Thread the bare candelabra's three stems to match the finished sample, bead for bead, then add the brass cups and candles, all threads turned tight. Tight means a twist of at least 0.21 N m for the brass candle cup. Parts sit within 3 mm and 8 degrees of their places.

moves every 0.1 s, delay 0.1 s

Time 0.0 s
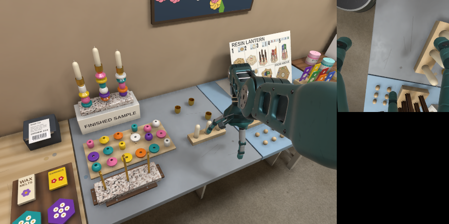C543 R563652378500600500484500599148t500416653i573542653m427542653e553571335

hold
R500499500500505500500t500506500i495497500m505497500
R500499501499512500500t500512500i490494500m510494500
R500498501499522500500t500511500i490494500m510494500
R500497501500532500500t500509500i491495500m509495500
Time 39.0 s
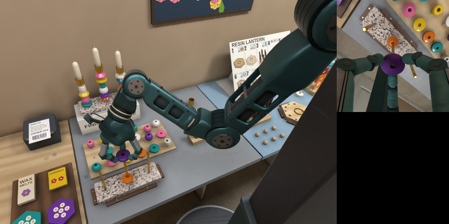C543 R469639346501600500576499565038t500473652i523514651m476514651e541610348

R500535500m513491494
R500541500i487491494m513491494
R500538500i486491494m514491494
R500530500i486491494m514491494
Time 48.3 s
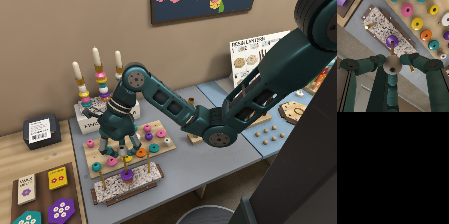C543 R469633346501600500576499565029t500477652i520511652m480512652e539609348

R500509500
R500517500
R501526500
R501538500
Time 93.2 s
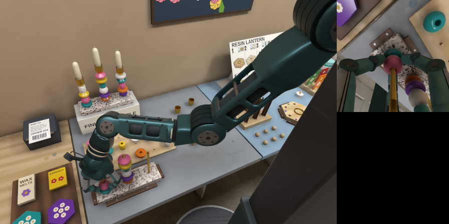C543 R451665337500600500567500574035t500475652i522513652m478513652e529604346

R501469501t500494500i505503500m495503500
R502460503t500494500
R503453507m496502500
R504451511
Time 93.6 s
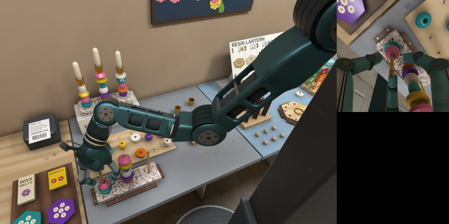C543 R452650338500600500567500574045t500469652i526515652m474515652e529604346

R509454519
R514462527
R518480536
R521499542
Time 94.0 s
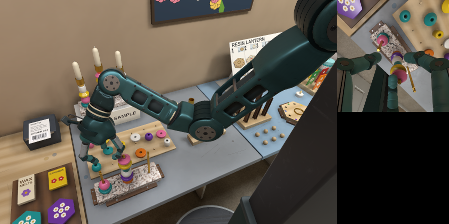C543 R458635349499600500567500574046t500468652i527516652m473516652e529604351

R522516543500501499500
R521525541
R520529540
R520529540
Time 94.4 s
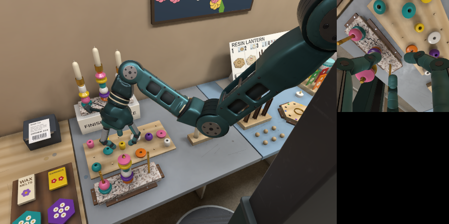C543 R468645368500600500568500573046t500468652i527516652m473516652e537607357

R520529540
R520529539
R520528540
R520528539501501499500
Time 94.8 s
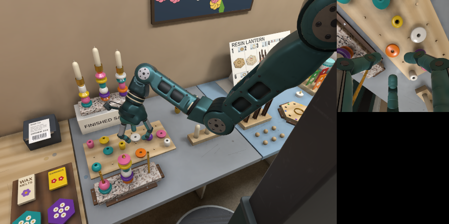C543 R477657385500600500568500573046t500468652i527516652m473516652e543609361

R518525535
R515522530
R511516523
R507510515
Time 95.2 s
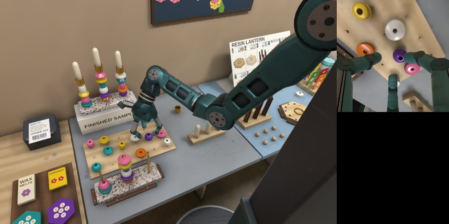C543 R483665395501600500569499573046t500468652i527516652m473516652e545608366

R503505507
hold
hold
hold
hold
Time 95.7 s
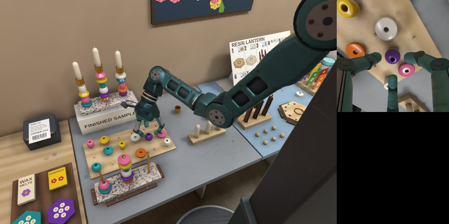C543 R484666397501600501569499573046t500468652i527516652m473516652e545608366

R501507500
R501514500
R500518500
R499516500
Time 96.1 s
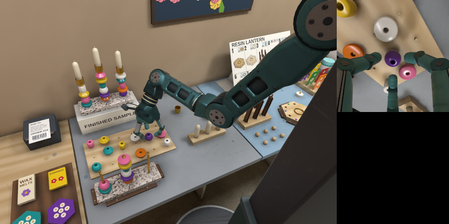C543 R484671397501600500569499573046t500468652i527516652m473516652e545608366

R500512500
R500507500
R500503500
R500501500
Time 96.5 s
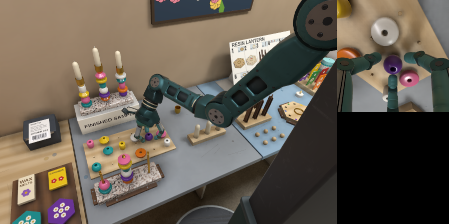C543 R484675397501600500569499573046t500468652i527516652m473516652e545608367

hold
hold
Rt500505500i497498500m504498500
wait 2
Rt500505500i497498500m504498500
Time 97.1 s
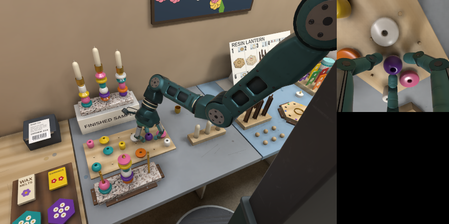C543 R484675397501600501569499573040t500473652i525514652m475514652e545608367

Rm504498500
Ri497498500
Ri497498501
Rt500506498i494496498m507496497
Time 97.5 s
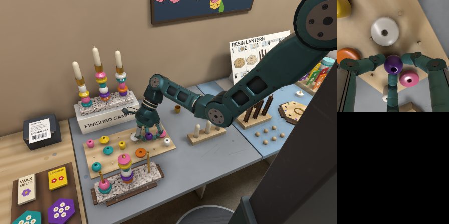C543 R484675397501600501569499573033t500476652i522513652m478512653e545608367

Rt500510496i488493495m513493494
Rt500510496i489493494
R500494500t500508496i491494495m511494495
R500484500t500507497m510494496
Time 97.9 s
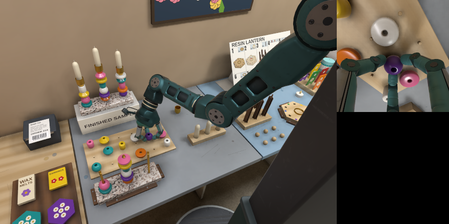C543 R484675397501600501569499573030t500478652i521512652m480512652e545608367

R501474493i492495496m509494496
R503468481t500508497i491495496m510494495
R504464469500499500500t500509496i489493495m512493494
R504462462t500511496i487492494m514491493
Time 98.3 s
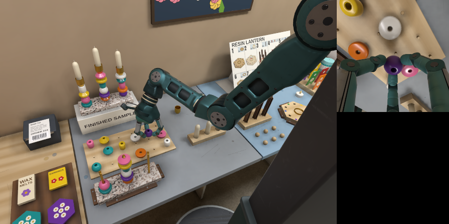C543 R485661390500600501568499573030t500478652i521512651m480512652e548610362

R505462458499498500500t500512495i486492493m515491493
R506463457
R505463458
R505463458500499499500t500511495
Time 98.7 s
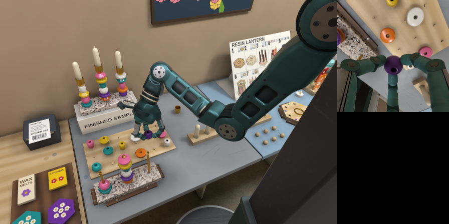C543 R486647375500600501567499574029t500478652i521512651m480512652e551612355

R505465460500498499500
R504468464
R503474471499499500500
R502482480
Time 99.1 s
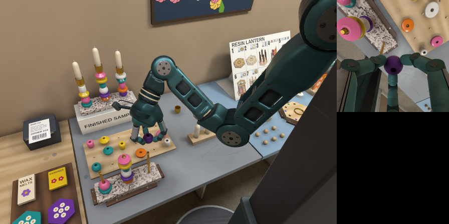C543 R487633358500600501566499575029t500478652i521512651m480512652e550612351

R501490489
hold
hold
R500500500
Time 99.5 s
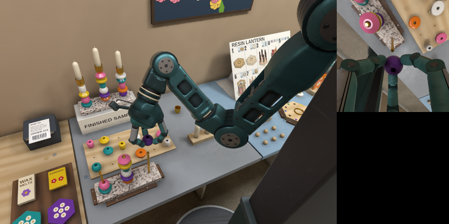C543 R488629354500600501565499576029t500478652i521512651m480512652e549612351

hold
R500505499
R499514499
R499521499
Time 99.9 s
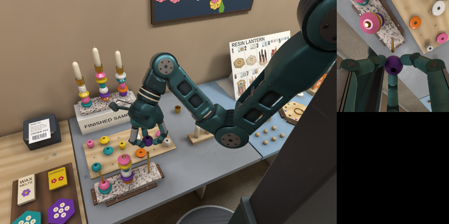C543 R487632354500600501565499576029t500478652i521512651m480512652e550612350

R500521499
R500518500
R500513500
R500509500
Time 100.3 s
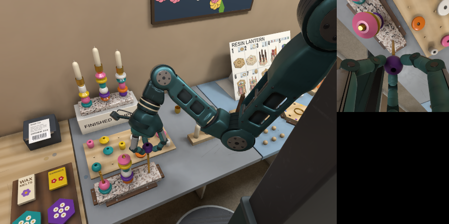C543 R487640354501600501565499576029t500478652i521512651m480512652e554613349

R500508500
R500513500
R500521500
R500531500
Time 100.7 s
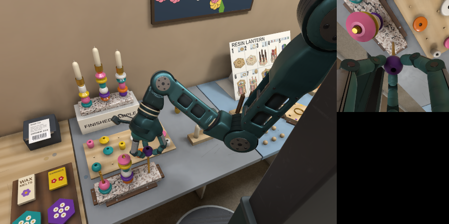C543 R487645354501600501565499576029t500478652i521512651m480512652e556614348

R500542500
R500545500
R500538500
R500526500
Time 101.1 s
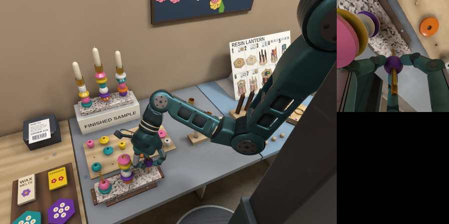C543 R487664354501600501565499576029t500478652i521512651m480512652e560615347

R500516500
R501509500
hold
hold
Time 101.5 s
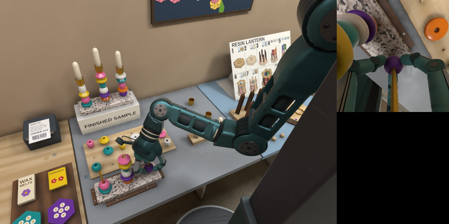C543 R487667354500600501565499576029t500478652i521512651m480512652e561615347

hold
R500499500t500506498i493496497m507495497
Rt500501500i499500500m501500500
R500498500t500499500i501500500m499500500
R500496500t500498500i501501500m499501500
R500490500i502501500m498501500
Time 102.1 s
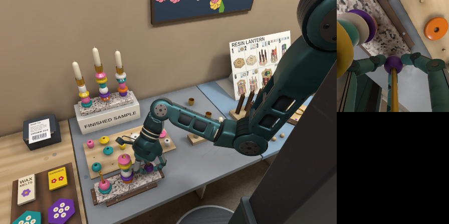C543 R487666354501600501565499576034t500476652i522513652m478513652e561615347

R500481500t500497500i502501500m498501500
R499468500t500491500i508504500m493504500
R499458501t500489500i508505500m492505500
R496455508500501500500
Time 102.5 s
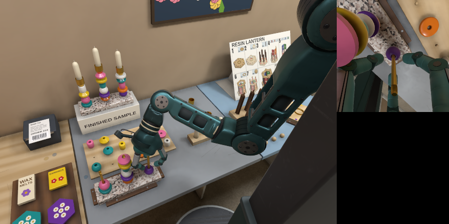C543 R487652354500600501565500576050t500467652i529517652m472516652e559614347

R493462517500503499500
R488489527500506499500m498501500
R484519534500507499500
R485538533500507500500
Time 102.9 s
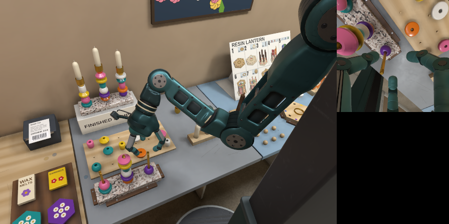C543 R482651366501600500571499570055t500464652i531518652m469518652e552613352

R487544529500506500500
R490543523500504500500
R492537519501504501500
R494528514
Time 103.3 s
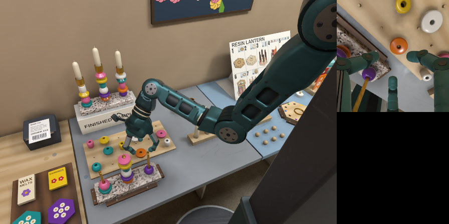C543 R479666375501600500575499566055t500464652i531518652m469518652e549612355

R495518510501502501500
R498509505
hold
hold
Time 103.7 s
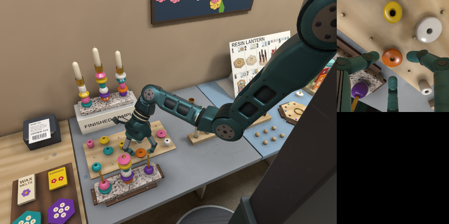C543 R478671378501600500577499564055t500464652i531518652m469518652e548611356

hold
R499509499
R498517499
R499516499
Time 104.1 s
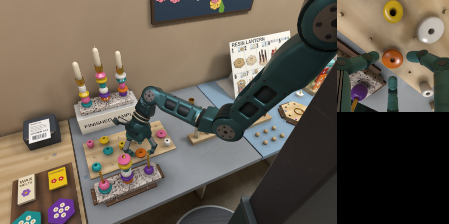C543 R477674377501600500577499564055t500464652i531518652m469518652e548611356

R500510500
R500504500
hold
hold
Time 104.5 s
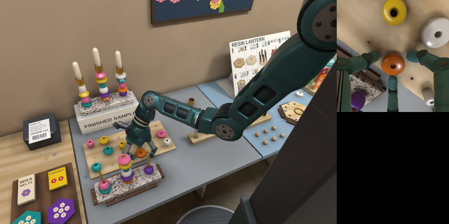C543 R477677377501600501577499564055t500464652i531518652m469518652e548611357

R500500500
Rt500502500i499499500m502499500
Rt500504500i494496500m504498500
Ri497498500
Rt500504500i497498500m504498500
Rt500504500i497498500m504498500
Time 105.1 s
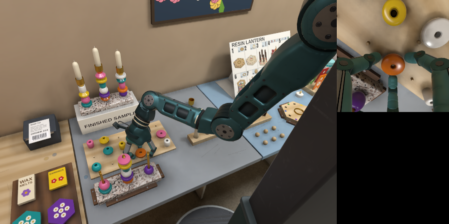C543 R477677377501600501577499564047t500468652i527516652m472516652e548611357

Rt500504500m504498500
hold
Rt500505499i494497499m507496498
Rt500511496i486492494m515491493
Rt500516493i480488490m521488489
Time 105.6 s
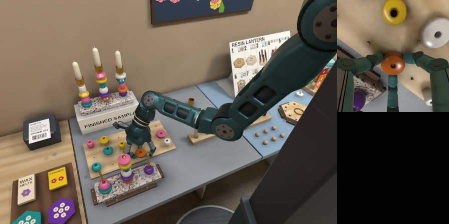C543 R477677377501600501577499564039t500472652i525514652m476514652e548611357

R500498500t500513495i483490492m517490492
R500491500t500511496i486492494m515492494
R501482499t500510496m514492494
R503472495500499500500i487492494
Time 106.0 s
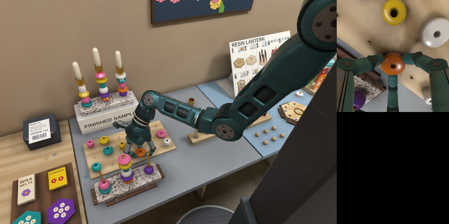C543 R477674377501600501577499564037t500473652i524514651m477513652e548611356

R505465489500498500500m513492494
R508461484500497500500
R510459480500496499500
R511458479500495499500
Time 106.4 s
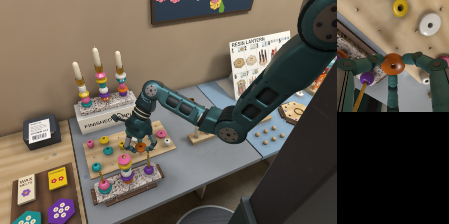C543 R480659372500600501574499567037t500473651i524514651m477513652e551612354

R510458478499495499500
R510458478499495499500
R510460478500495500500
R510464478500496500500
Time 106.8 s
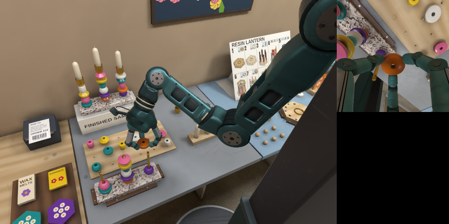C543 R484642363500600501569499572037t500473651i524514651m477513652e551612352

R510470479499496499500
R508478484499497499500
R505486490500498499500
R502493495
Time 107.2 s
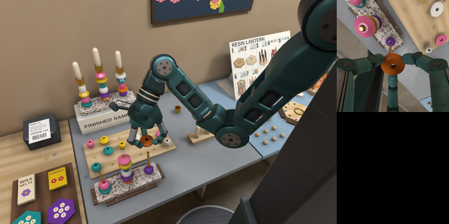C543 R487630355500600501566499575037t500473651i524514651m477513652e549612351

hold
hold
hold
R500512500
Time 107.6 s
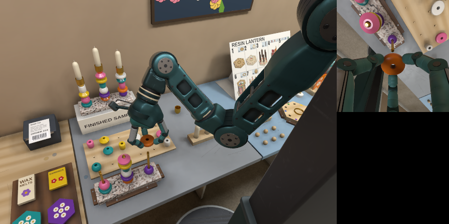C543 R488629354501600501565499576037t500473651i524514651m477513652e548612351

R500523500
R500528500
R500524500
R500518500
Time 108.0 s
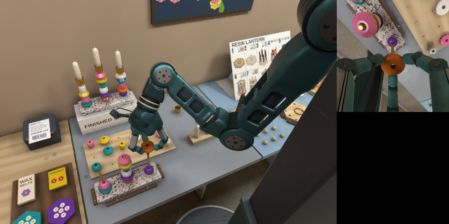C543 R488640354501600501565499576037t500473651i524514651m477513652e553613349

R500511500
R500509500
R500509500
R500514500
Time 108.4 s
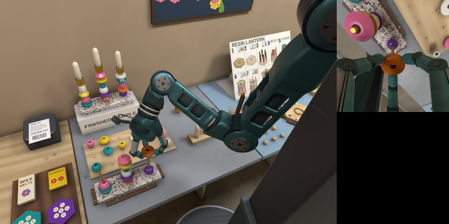C543 R487644354501600501565499576037t500473651i524514651m477513652e555614349

R500521500
R500531500
R500538500
R500535500
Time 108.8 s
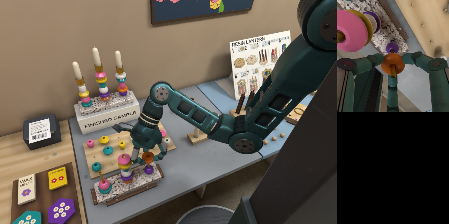C543 R487658354501600501565499576037t500473651i524514651m477513652e559614347

R501527500
R500517500
R500510500
R500504500
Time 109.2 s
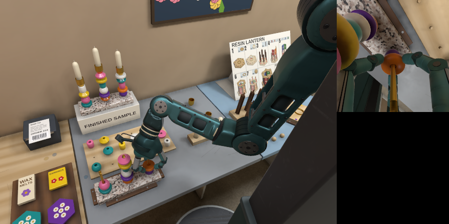C543 R487665354501600501565499576037t500473651i524514651m477513652e561615347

hold
R500500500
hold
Rt500507497i490494496m510494496
Rt500502499i497498499m503498499
R500499500t500499500i501500500m499500500
R500498500t500499500i501501500m499501500
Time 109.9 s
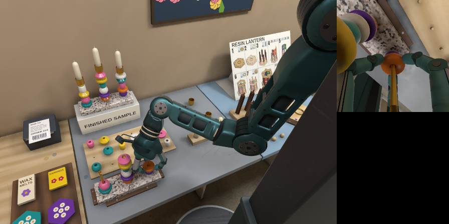C543 R487665354501600501565499576039t500473651i524514652m476514652e561615347

R500496500t500498500i501501500m499501500
R500490500t500498500i502501500m498501500
R500482500t500497500i502501500m498501500
R500470500i502501500m497502500
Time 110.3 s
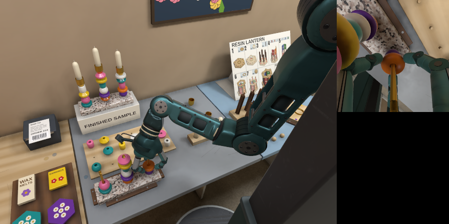C543 R487661354501600501565499576044t500470652i527515652m474515652e560615347

R499460501t500497500i502501500
R494453503499501500500
R487454506499503500500t500498501i502501501
R474463512500506499500m499501501
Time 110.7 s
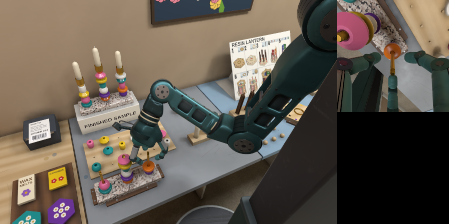C543 R485643355500600500567500575049t500467652i528516652m472516652e553613349

R462475518500509499500
R455486521500510500500
R453492522500511500500
R453494522500511500500
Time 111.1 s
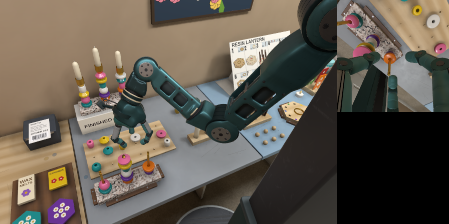C543 R468635364501600500577499564051t500466653i529517653m471517653e536607356

R452494522501511501500
R452495522501511501500
R452495522500512501500
R452495522500512501500
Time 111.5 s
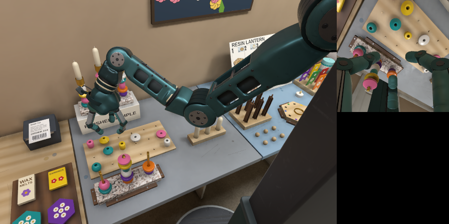C543 R451633373502600500585499553051t500466653i529517653m471517653e521596362

R453495522501511501500
R457496521501510501500
R463496518501509501500
R473497513501506502500
